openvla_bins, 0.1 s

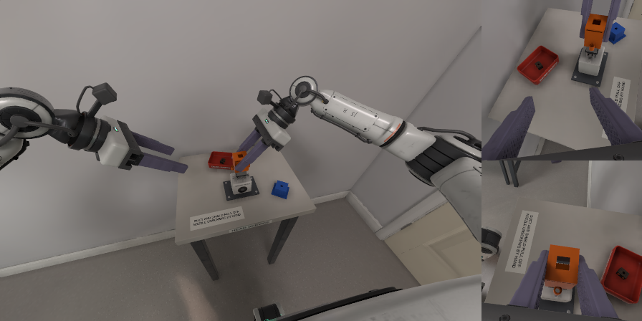R -8 5 498, -62 66 43, -24 -67 70, 37. L -182 -4 444, 52 25 82, 63 55 -56, 80. Base. Camera 1270, 0 -72 -70

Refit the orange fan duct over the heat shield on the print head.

129 132 132 128 128 128 55 128 128 128 128 128 128 159 128 128 128
